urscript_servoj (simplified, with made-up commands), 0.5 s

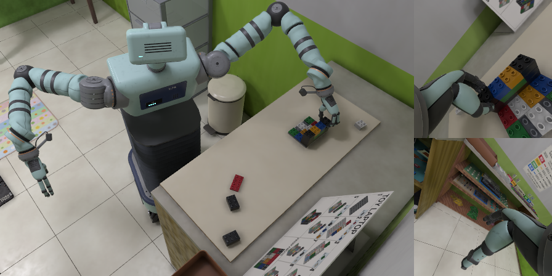R joints -56 50 66 134 107 -63 11, 264 -499 823, 0 0 -100, 100 0 0, 81, tips 13 -10 103, 18 89 104, 3 90 105. L joints 68 127 -67 109 -91 41 -165, 474 543 892, 2 -1 -100, -96 -27 -1, 25, tips 12 -20 104, 19 -58 105, 5 -58 105. Torso joints 110. Base. Camera 1049 -216 1892, -55 24 -80, 40 91 0
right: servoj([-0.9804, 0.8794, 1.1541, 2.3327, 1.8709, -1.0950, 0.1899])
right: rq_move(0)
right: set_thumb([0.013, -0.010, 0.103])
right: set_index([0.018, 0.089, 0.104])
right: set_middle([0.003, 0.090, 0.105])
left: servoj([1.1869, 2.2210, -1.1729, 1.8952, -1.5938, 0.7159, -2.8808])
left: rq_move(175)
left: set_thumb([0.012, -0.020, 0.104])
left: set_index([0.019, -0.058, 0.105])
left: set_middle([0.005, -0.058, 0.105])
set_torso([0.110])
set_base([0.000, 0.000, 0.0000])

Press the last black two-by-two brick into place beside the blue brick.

right: servoj([-0.9810, 0.8766, 1.1545, 2.3339, 1.8716, -1.0951, 0.1880])
left: servoj([1.1901, 2.2259, -1.1623, 1.8916, -1.5827, 0.7342, -2.8987])
left: rq_move(222)
left: set_thumb([0.016, -0.053, 0.090])
left: set_index([0.018, -0.041, 0.100])
left: set_middle([0.005, -0.042, 0.099])
set_base([0.000, 0.000, 0.0001])
